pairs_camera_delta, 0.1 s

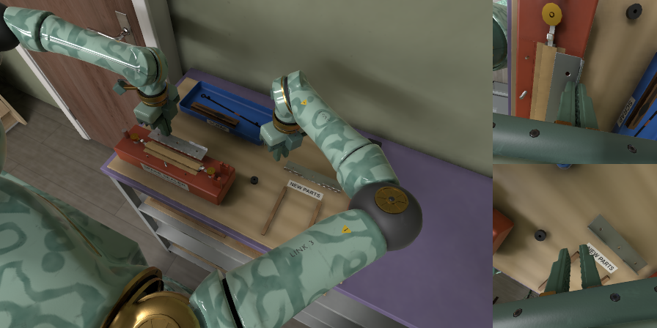R 88 -26 757, -2 54 84, 88 -40 27, 14. L -214 -91 791, -2 53 85, 45 -75 48, 2. Base. Camera 739, 1 -53 -85

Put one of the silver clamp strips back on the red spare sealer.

R: position x=+37 y=+11 z=+16 rotation rx=+0.3 ry=-11.6 rz=-18.6 | L: position x=+0 y=+0 z=+1 rotation rx=+0.0 ry=+0.0 rz=-0.2 grip=-2 | base forward=+0 left=+0 turn_left=+0.0
